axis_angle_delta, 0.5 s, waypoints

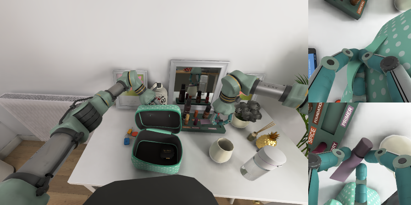R 488 -376 902, -1 -5 -100, -98 19 0, 20, tips 0 -23 146, 12 9 144, -11 10 143. L 587 -88 909, -23 -61 -76, -57 -55 61, 0, tips 0 5 148, 5 -4 148, -9 -7 149. Base. Camera 111 -10 1390, 75 -7 -66, -9 -100 0

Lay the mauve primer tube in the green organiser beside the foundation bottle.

right position: 5.5 -5.8 -3.5; rotation: -0.70 -0.13 0.70 1.4; gripper: 0.5; thumb: 0.0 0.9 -0.3; index: -0.2 -0.5 -0.2; middle: 0.2 -0.6 -0.1
left position: 0.0 0.0 0.0; rotation: -0.83 -0.53 0.18 0.1; gripper: 4.4; thumb: 0.0 -3.0 -2.1; index: -3.5 2.1 -3.3; middle: 3.6 2.2 -3.2
base: 0.0 0.0 0.0
